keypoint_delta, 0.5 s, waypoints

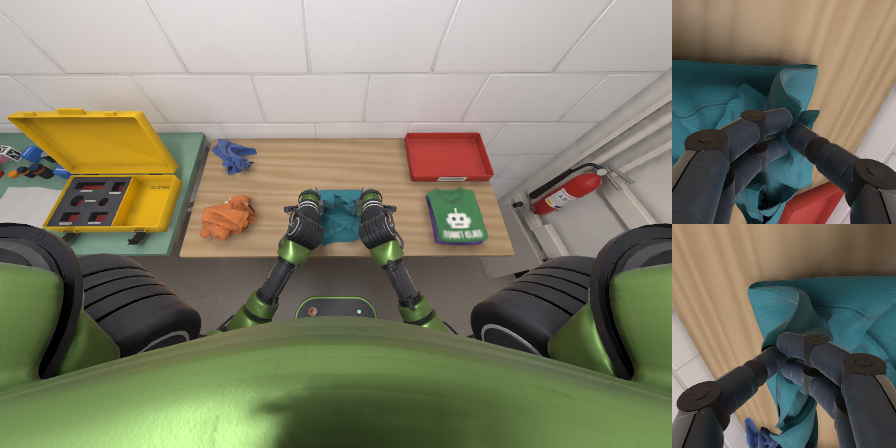R 88 693 389, -12 85 51, -12 49 -86, 0, tips 0 -7 146, 12 4 145, -12 4 148. L -64 694 388, 11 85 51, -13 -50 86, 0, tips 0 10 144, 12 -3 146, -12 -2 147. Base. Head 0 66. Camera 839, 0 91 40, 100 0 0

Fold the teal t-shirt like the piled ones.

R503565432501466539499479537t500516492i500491496m500484492 L502565432499469536499475541t500487494i500509496m500513493 B500500500
